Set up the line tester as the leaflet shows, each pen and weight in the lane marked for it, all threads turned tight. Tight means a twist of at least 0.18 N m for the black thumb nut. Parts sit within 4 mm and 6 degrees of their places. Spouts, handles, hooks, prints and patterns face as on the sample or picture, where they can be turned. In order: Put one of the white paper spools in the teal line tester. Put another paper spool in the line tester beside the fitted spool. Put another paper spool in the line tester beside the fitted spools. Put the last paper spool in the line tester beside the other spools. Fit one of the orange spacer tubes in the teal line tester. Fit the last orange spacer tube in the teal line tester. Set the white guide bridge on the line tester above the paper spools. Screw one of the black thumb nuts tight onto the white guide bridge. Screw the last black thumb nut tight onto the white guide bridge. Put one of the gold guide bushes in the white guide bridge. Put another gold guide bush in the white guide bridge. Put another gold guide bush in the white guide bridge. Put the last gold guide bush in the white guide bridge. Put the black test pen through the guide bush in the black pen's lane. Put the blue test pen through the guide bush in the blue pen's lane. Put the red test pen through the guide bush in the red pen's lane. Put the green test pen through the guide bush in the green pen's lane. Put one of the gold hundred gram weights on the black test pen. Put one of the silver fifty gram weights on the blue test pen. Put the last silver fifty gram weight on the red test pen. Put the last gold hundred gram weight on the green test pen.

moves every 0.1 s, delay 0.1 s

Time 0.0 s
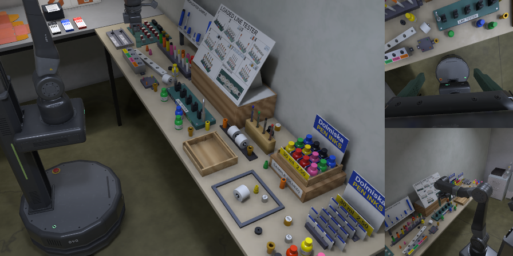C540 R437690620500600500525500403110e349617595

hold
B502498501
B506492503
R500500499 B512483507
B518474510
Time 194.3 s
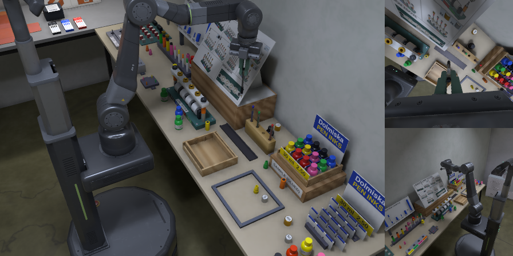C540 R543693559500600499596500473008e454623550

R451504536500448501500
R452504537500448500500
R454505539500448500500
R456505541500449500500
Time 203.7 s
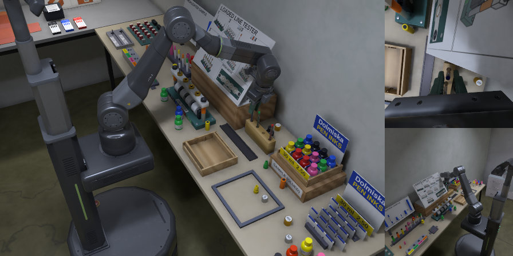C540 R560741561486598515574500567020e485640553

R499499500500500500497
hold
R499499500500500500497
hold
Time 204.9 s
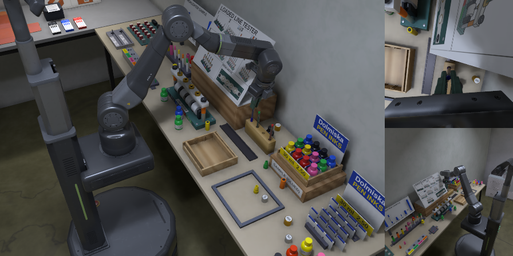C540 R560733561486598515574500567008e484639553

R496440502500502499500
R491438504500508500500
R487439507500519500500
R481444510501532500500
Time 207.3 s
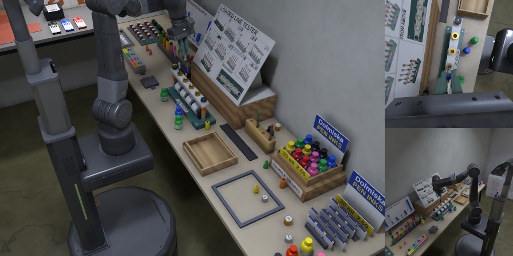C540 R489705613515597483425500433009e426617554

hold
hold
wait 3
R501500498
hold
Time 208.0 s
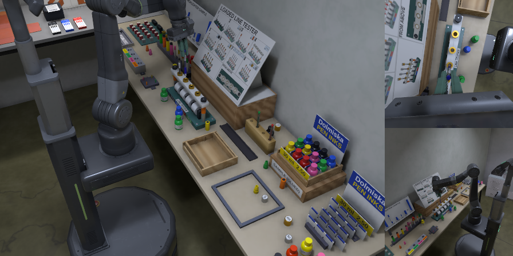C540 R489705613515597483425500434009e426617555

hold
hold
R500507498501500501500
R501514498
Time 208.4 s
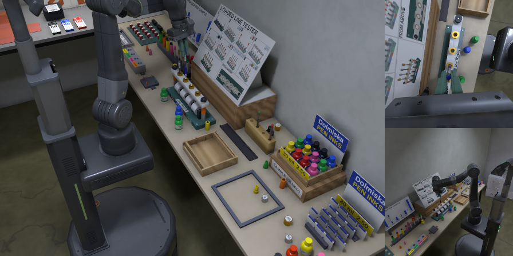C540 R489705613515597484425500433009e426617555

R501517498
R500518499
R500518499
R500518499
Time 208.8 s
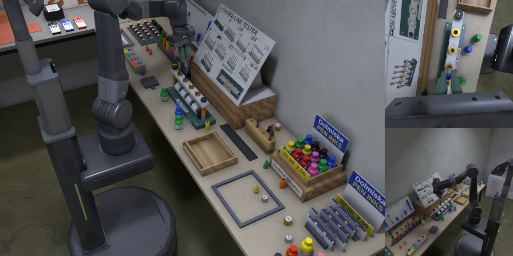C540 R489713613514598484425500434009e427618557

R500518499
R500517500
R500514500
R500510499
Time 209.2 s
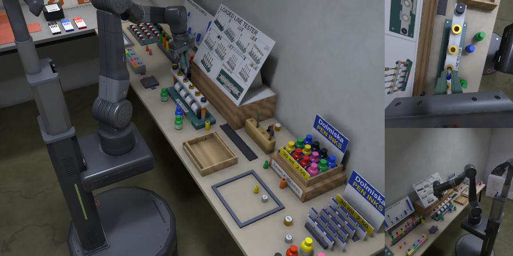C540 R489721613514598484425500434009e429618560

R500505499
hold
hold
R500500499
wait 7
R500500499500500500515
hold
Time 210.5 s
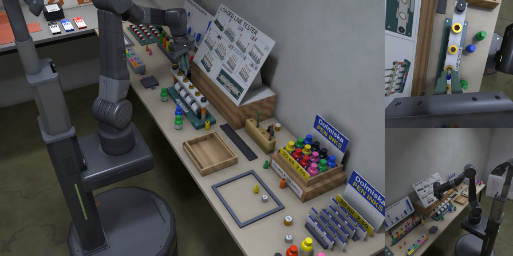C540 R489723612514598484425500433009e429619561

hold
hold
R500497499
R502490498
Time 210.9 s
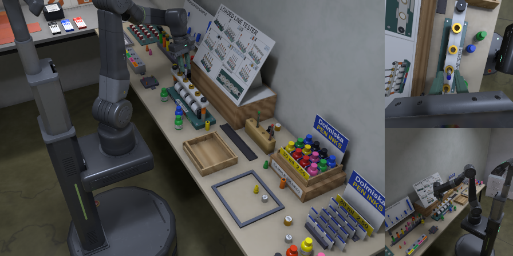C540 R489723612514598484425500434024e430619561

R506481494
R516475484501500500500
R528474473501500501500
R538482463501500501500
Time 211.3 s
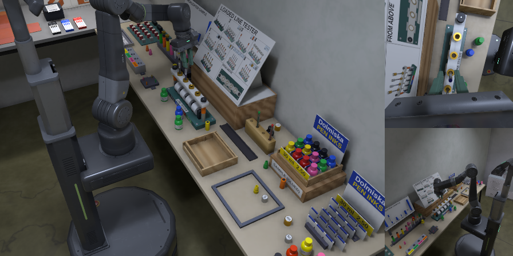C540 R494714608514598485425501433024e428618557

R543491458502500501500
R544498456502500502500
R545502456503500503500
R545506457503500502500
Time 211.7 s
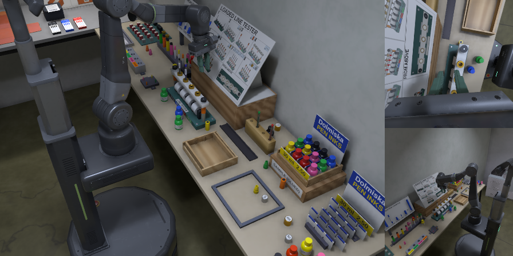C540 R512711590511599488425500434024e432618554

R545508457502500502500
R545508457502500502500
R545509457503500502500
R544509456503500502500
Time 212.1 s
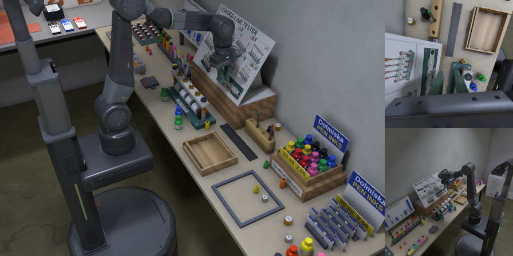C540 R532714572507600493425500434024e443620554

R544508456502500502500
R544508457502500502500
R544508458503500503500
R544508457502500502500
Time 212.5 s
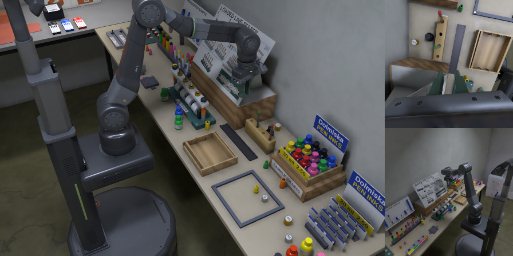C540 R551718554503600497425500434024e460625552

R543508457502500501500
R540510460501500501500
R536512464501500501500
R526513475
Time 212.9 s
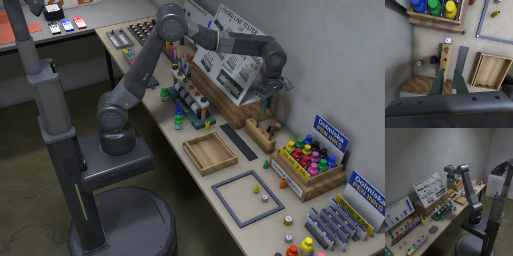C540 R570722536500600500425500434024e479635546

R514511486
R505505495
hold
hold
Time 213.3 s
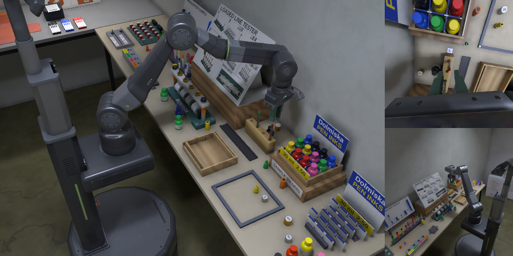C540 R576726530499600501425500433024e488641543

hold
hold
R498499501
R497499502
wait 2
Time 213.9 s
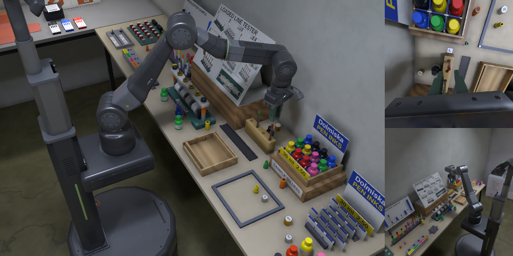C540 R575726530500600500425500433024e487641543

hold
R498508501
R497518502
R497526502
R498528501
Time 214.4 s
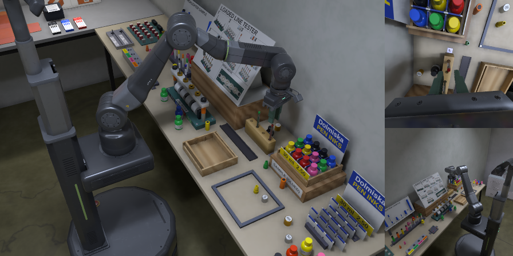C540 R575730531499600500425500434024e488642544

R499523500
R499516500
R499507500
R499502501
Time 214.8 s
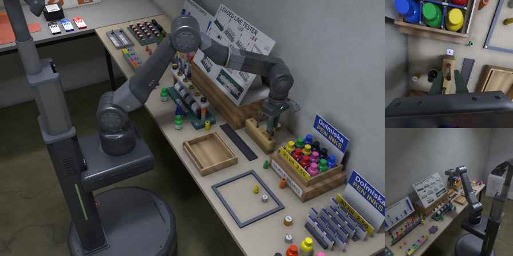C540 R575740531499600500425500433024e491644544

hold
hold
R498499500499500499497
hold
